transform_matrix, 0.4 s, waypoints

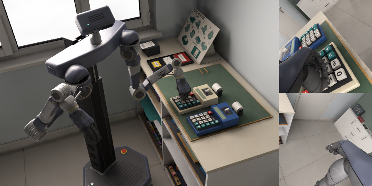R 274 -367 320, 1 0 -100, 100 1 1, 96, tips 15 -12 123, 21 106 124, 4 106 125, -13 107 122, -28 104 102. L 344 352 46, 2 0 -100, -83 56 -2, 0, tips 16 -40 104, 20 -51 105, 7 -46 60, -10 -44 54, -22 -43 49. Base. Camera 1175 -1052 1406, -50 60 -62, 80 60 -7
right matrix: -0.006 1.000 0.008 0.274 1.000 0.006 0.004 -0.367 0.004 0.008 -1.000 0.320; gripper: 0.096; thumb: 0.015 -0.012 0.123; index: 0.021 0.106 0.124; middle: 0.004 0.106 0.125; ring: -0.013 0.107 0.122; little: -0.028 0.104 0.102
left matrix: -0.559 -0.829 0.021 0.344 -0.829 0.559 0.001 0.352 -0.013 -0.017 -1.000 0.046; gripper: 0.000; thumb: 0.016 -0.040 0.104; index: 0.020 -0.051 0.105; middle: 0.007 -0.046 0.060; ring: -0.010 -0.044 0.054; little: -0.022 -0.043 0.049
base: 0.000 0.000 0.000

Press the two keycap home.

right matrix: -0.006 1.000 0.007 0.277 1.000 0.006 0.002 -0.365 0.002 0.007 -1.000 0.320
left matrix: -0.559 -0.829 0.001 0.343 -0.829 0.559 0.002 0.353 -0.002 0.000 -1.000 0.050; thumb: 0.019 -0.056 0.097; index: 0.023 -0.038 0.098; middle: 0.006 -0.046 0.062; ring: -0.010 -0.044 0.055; little: -0.021 -0.042 0.050
